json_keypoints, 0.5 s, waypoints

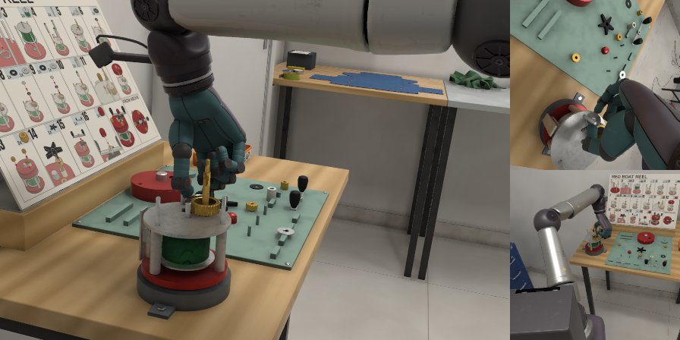R 586 -111 87, -3 49 -87, -46 -78 -42, 10, tips 17 27 107, 18 62 109, 7 44 74, -10 40 66, -21 39 60. Base. Camera 588 554 339, -10 -95 -29, -99 8 8
{"arm": {"points": [589.8, -170.2, 191.9, 592.8, -99.4, 93.8, 578.7, -123.3, 80.9], "thumb": [17.4, 27.4, 107.1], "index": [17.9, 62.3, 108.8], "middle": [6.5, 43.5, 73.7], "ring": [-9.8, 40.1, 66.2], "little": [-20.9, 39.1, 59.8]}, "base": [0.0, 0.0, 0.000]}

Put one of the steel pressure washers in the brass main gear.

{"arm": {"points": [590.2, -169.9, 191.2, 590.6, -103.2, 90.9, 581.4, -118.8, 82.5], "thumb": [17.3, 32.6, 105.0], "index": [18.7, 57.5, 106.2], "middle": [6.6, 43.6, 69.1], "ring": [-9.8, 40.1, 61.1], "little": [-20.1, 39.1, 55.2]}, "base": [0.0, 0.1, 0.000]}
